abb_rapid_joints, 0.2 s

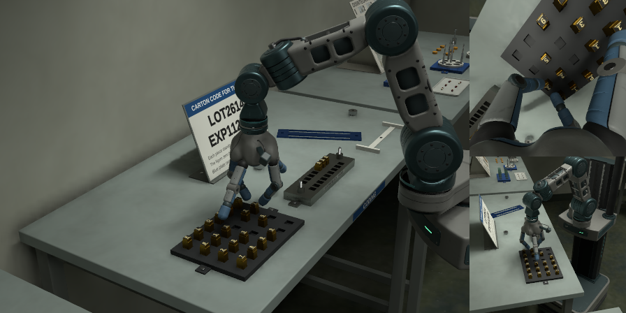R joints -35 50 14 107 0 58 25, 546 3 953, 0 0 -100, 77 -64 0, 22, tips 0 -20 157, 124 0 138, 0 20 157, -124 0 138. Torso joints 578. Base. Camera 706 1186 1604, -9 -90 -42, -99 11 -3
MoveAbsJ [-35.3,49.9,14.4,107.2,0.4,58.5,24.7], vmax, fine, tool0;
g_MoveTo 21.6;
Set_thumb [0.0,-20.4,157.3];
Set_index [124.1,0.0,137.9];
Set_middle [0.0,20.2,157.2];
Set_ring [-123.9,0.0,138.3];
Set_torso [577.7];
Set_base [0.0,0.0,0.0];

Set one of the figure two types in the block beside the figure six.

MoveAbsJ [-35.5,50.5,15.8,109.2,-0.2,54.7,24.7], vmax, fine, tool0;
Set_thumb [0.0,-20.3,157.3];
Set_index [123.7,0.0,137.8];
Set_middle [0.0,20.3,157.2];
Set_ring [-123.4,0.0,138.7];
Set_base [-0.1,0.0,0.0];
